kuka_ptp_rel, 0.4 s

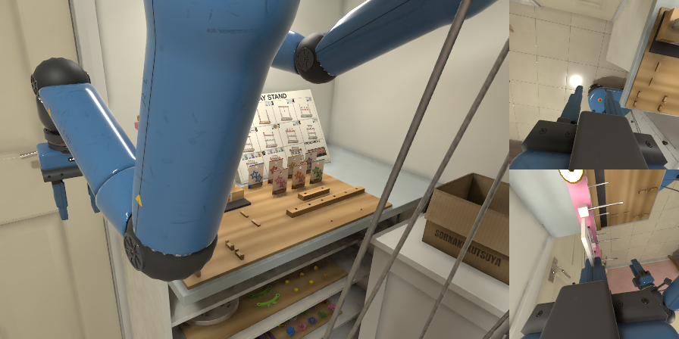R joints -10 54 62 26 -110 110, 689 -17 338, 1 42 -91, -100 1 0, 4. L joints 10 13 108 0 -114 -10, 507 289 179, 12 2 -99, 0 -100 -2, 42. Torso joints 802. Base. Camera -127 353 483, 76 -53 -37, -57 -82 2

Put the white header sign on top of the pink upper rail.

R: PTP_REL {A1 0.07, A2 -0.29, A3 -1.60, A4 0.11, A5 1.28, A6 -1.04}
R: GRIP(0.0)
